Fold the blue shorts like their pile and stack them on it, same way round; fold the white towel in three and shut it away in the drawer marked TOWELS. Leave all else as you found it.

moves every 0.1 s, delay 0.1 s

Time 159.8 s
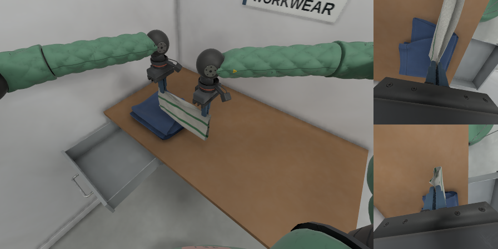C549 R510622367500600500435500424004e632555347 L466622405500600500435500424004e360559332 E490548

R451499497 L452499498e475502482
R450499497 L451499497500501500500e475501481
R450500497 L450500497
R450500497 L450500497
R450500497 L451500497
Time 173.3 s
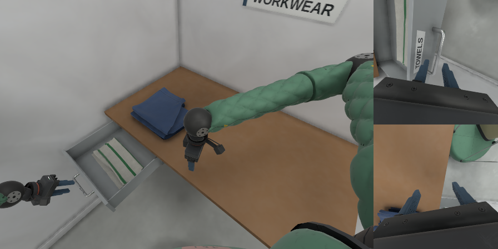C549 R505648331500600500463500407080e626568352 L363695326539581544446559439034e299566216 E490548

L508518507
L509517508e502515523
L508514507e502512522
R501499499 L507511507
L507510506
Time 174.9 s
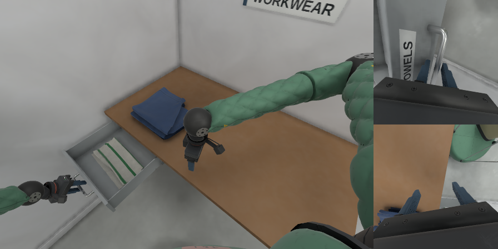C549 R504648331500600500463500407080e626568352 L368708332539581544447559440024e301576228 E490548

L502498500500500500495
hold
L502499499500500500495
L502499499500500500495
hold
L501498499500500500495
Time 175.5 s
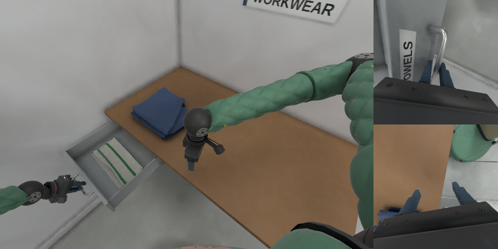C549 R504648331500600500463500407080e626568352 L369708332539581544447559440019e301576229 E490548

hold
L502498499500500501495
hold
L502498499500499500496
L502498500500500500496
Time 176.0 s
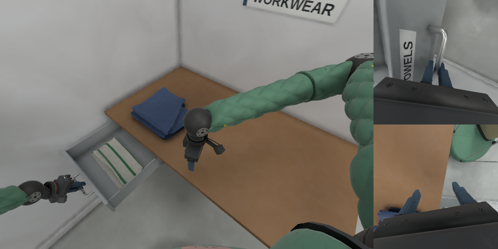C549 R504648331500600500463500407080e626568352 L369708332539581544446559439012e301576228 E490548

L502498499500500500500
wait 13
L503498499
hold
hold
L504498500
L505498502
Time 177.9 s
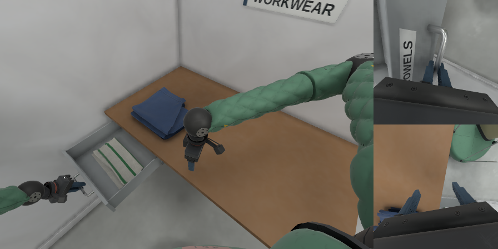C549 R505648331500600500463500407080e626568352 L369708332539581544447559439012e301576228 E490548

L508498505
L510498508
L512498511
L514498512
L516498515
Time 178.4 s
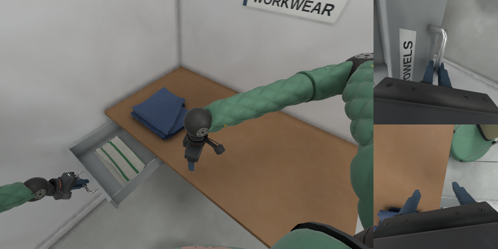C549 R505648331500600500463500407080e626568352 L373708336539581544447559439012e302579232 E490548

L518498517
L519498518
L520498520
L521498521
L522498522
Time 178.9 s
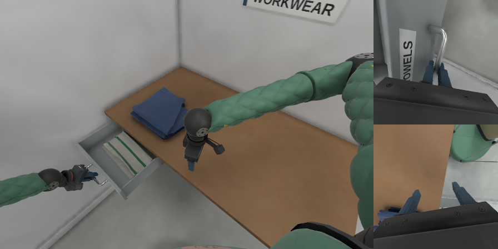C549 R505648331500600500463500407080e626568352 L381708345538581544447559439012e304584238 E490548

L523498523
L524498524
L524498524
L524498525
L524498524
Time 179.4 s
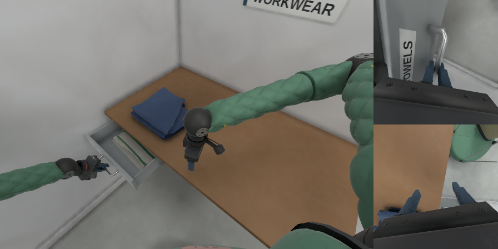C549 R504648331500600500463500407080e626568352 L391708358538581544447558438012e308591249 E490548

L523498523
L523498523
L522498522
L522498522
L521498520
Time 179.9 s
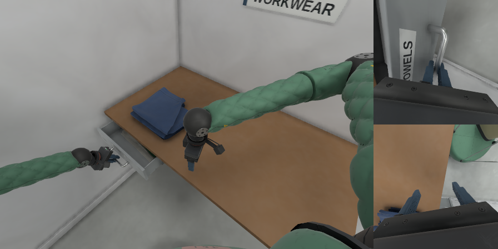C549 R504648331500600500463500407080e625568352 L403708371538581544447559438012e314598262 E490548

L520498519
L518498517
L517498516
L515498514
L513498511
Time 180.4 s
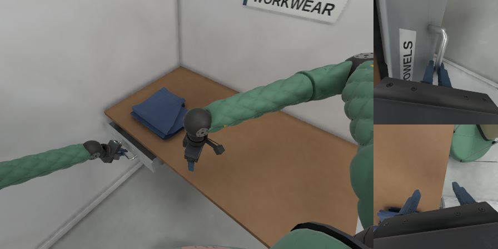C549 R504648331500600500463500407080e625568352 L411708379538581544447559439012e318602269 E490548

L511498509
L510498508
L509498506
L508498505
L507498505
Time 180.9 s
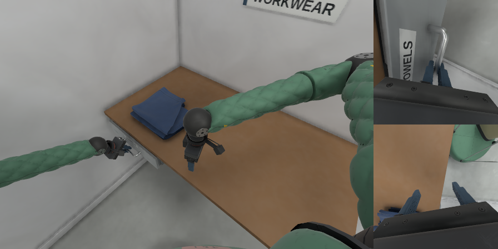C549 R504648331500600500463500407080e625568352 L415708384539581544447559439012e322604274 E490548

L507498504
L507498504
L506498504
L506498503
hold
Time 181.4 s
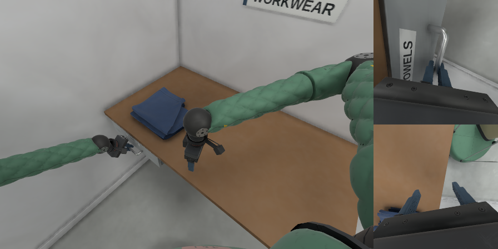C549 R504648331500600500463500407080e625568352 L417708386539581544447559439012e323605276 E490548

L504497501
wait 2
R502499499500500500508 L504497501501501500510
L504498501501501500504
R501499499
hold
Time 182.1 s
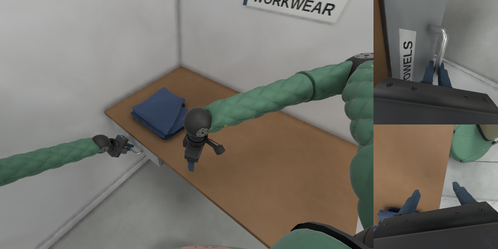C549 R504648331501600500463500407088e626568352 L418708387539581544447559439016e324605277 E490548

R501499499500500500507 L501498499500500500515
hold
R501499499500500500508 L499496497500500500516
L497493494
R501499499500500500507 L495488492
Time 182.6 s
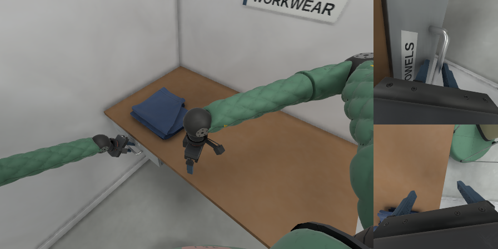C549 R504648331501600500463500407103e625568352 L417707386539581544447559439033e322604275 E490548

L493482490
L491478488e491485494
L491476487
L492476487500500501514
L491475485499500501500
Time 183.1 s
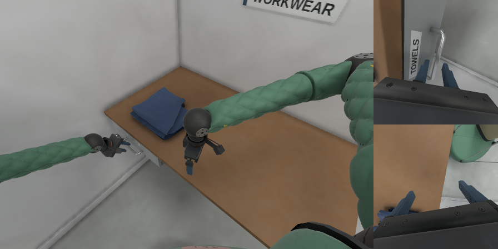C549 R504648331501600500463500407110e625568352 L412698381539581544447559439033e316597269 E490548

L491472483498501502527
L492470481496501503500
L492469479495500504513
L492466478494500504500
L492467477494500505512
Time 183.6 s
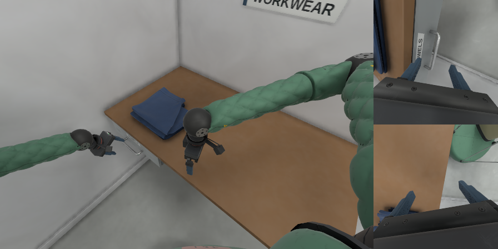C549 R504648331501600500463500407110e625568352 L407683371534585539444552436073e310586262 E490548

L493468478494500505500
L494472479494500505513
L494474482494500504500
L497480485495500503513
L498486490496500503500
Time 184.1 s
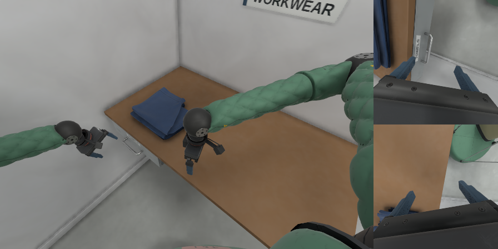C549 R504648331501600500463500407110e625568352 L403669362527591531440542431098e307579257 E490548

L500492494
hold
L501498499
hold
hold
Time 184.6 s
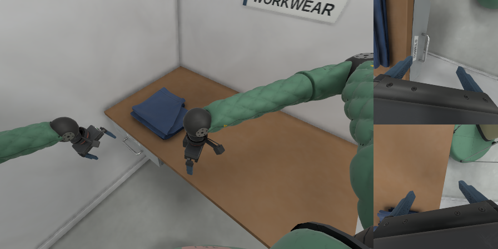C549 R504648331501600500463500407110e625568352 L402665359525593528439537430110e306577256 E490548

hold
hold
hold
hold
hold
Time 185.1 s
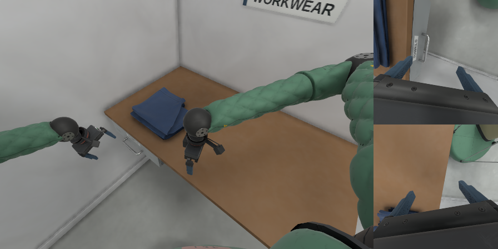C549 R504648331501600500463500407110e625568352 L402665359525593528439538430110e306577256 E490548

done
